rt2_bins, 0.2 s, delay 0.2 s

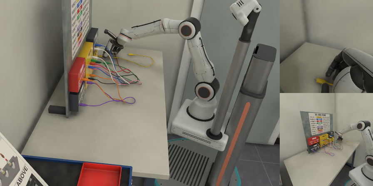R 803 -100 18, 45 20 -87, 40 -92 0, 8, tips 24 46 154, 25 88 156, 9 62 105, -14 57 94, -31 55 84. Base. Camera -102 1474 918, 30 -78 -55, -90 -42 11

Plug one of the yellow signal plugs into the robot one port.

0 130 128 125 128 127 129 241 128 128 128 128 128 128 128 128 128 128 128 128 128 128 128 128 128 128
